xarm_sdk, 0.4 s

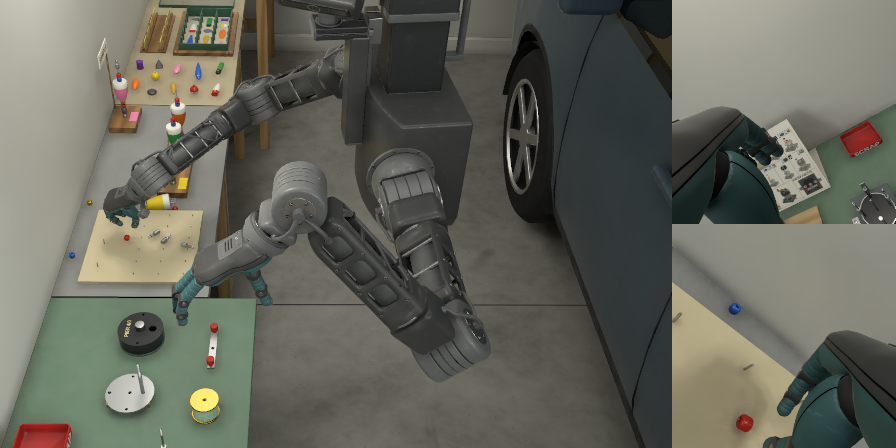R 617 -256 54, -10 -26 -96, 95 -32 -1, 11, tips 15 28 124, 15 65 125, 6 43 74, -10 40 66. L 382 529 552, 0 0 -100, -100 0 0, 96, tips 15 12 123, 21 -106 124, 4 -106 125, -13 -107 122. Base. Camera 375 1339 1389, -14 -75 -65, -99 15 4
right.set_servo_cartesian([617.5, -256.1, 54.2, -179.4, 15.9, 71.6])
right.set_gripper_position(97)
right.move_thumb(15.0, 28.5, 124.2)
right.move_index(15.4, 65.4, 125.2)
right.move_middle(6.4, 43.4, 74.1)
right.move_ring(-10.1, 40.3, 66.1)
left.set_servo_cartesian([382.0, 528.9, 551.6, 180.0, 0.0, -90.0])
left.set_gripper_position(850)
left.move_thumb(15.0, 12.0, 123.1)
left.move_index(21.1, -105.6, 124.2)
left.move_middle(4.0, -106.2, 125.3)
left.move_ring(-12.6, -106.9, 121.5)
base.move(0.0, 0.0, 0.0)

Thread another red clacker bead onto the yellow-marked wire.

right.set_servo_cartesian([619.5, -251.1, 47.4, -179.4, 15.9, 72.2])
right.set_gripper_position(96)
right.move_thumb(15.2, 28.3, 124.9)
right.move_index(14.4, 65.4, 125.4)
right.move_middle(6.4, 43.5, 74.3)
right.move_ring(-10.1, 40.3, 66.2)
left.set_servo_cartesian([381.9, 528.9, 551.4, 180.0, 0.0, -90.1])
